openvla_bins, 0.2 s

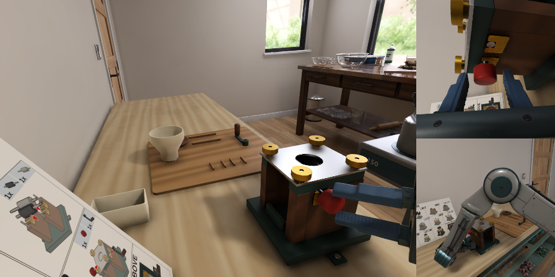R 197 97 326, -77 -5 63, 30 85 43, 45. Base. Camera 342, -6 -92 -39

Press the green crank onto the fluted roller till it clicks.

140 114 117 129 131 126 105 128 128 128
